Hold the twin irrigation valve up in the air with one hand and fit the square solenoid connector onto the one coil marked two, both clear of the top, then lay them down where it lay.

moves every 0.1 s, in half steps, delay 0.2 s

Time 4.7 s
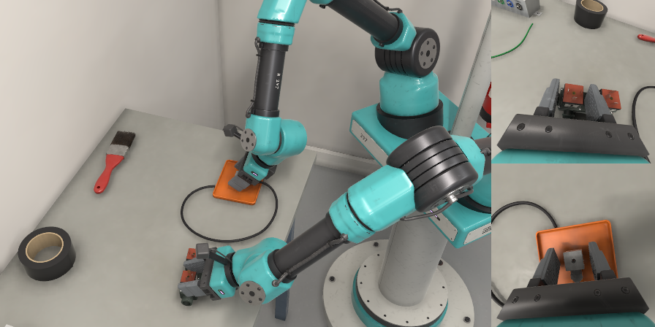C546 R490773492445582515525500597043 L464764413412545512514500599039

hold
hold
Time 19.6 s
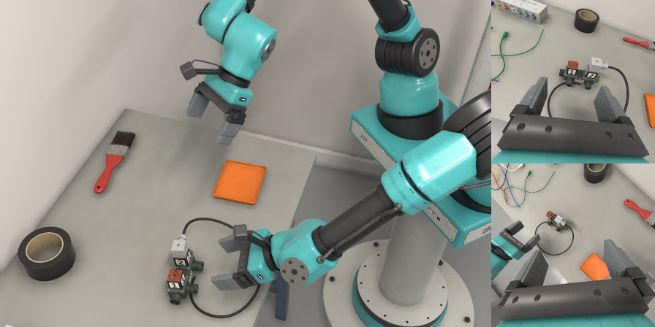C546 R477703462454582465441502581094 L484745410412547512513500599088

hold
hold
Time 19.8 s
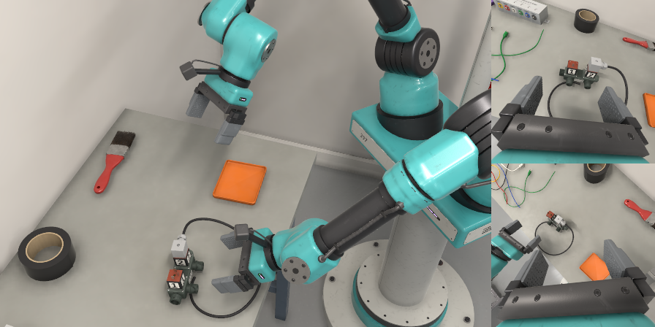C546 R477703462454582465441502581094 L484745410412547512513500599094

hold
hold
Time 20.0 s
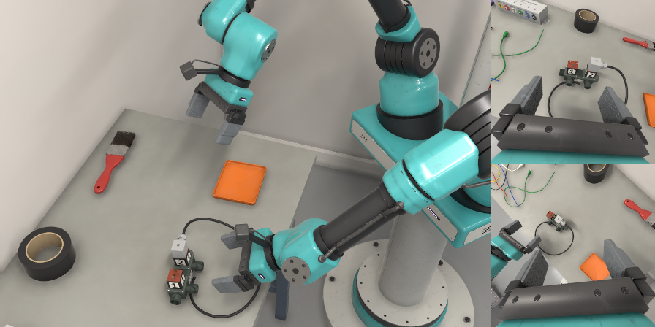C546 R477703462454582465441502581094 L484745410412547512513500599094

hold
hold
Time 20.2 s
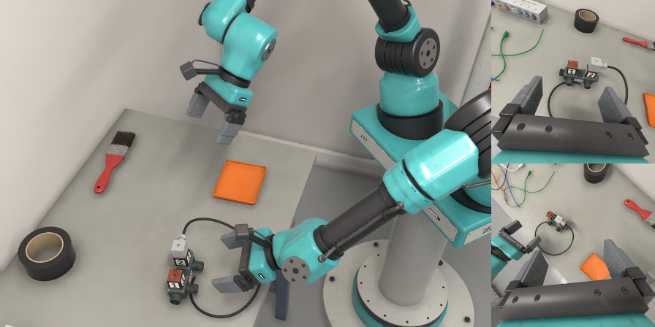C546 R477703462454582465441502581094 L484745410412547512513500599094

hold
hold
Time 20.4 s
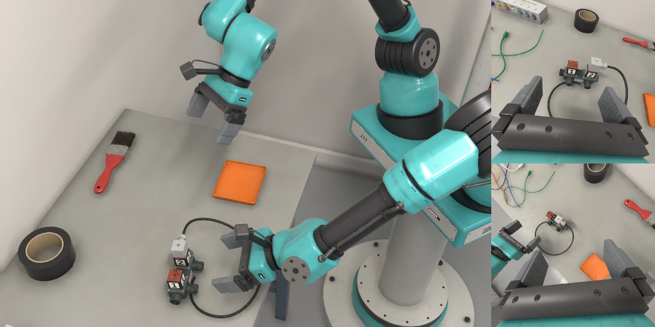C546 R477703462454582465441502581094 L484745410412547512513500599094

done
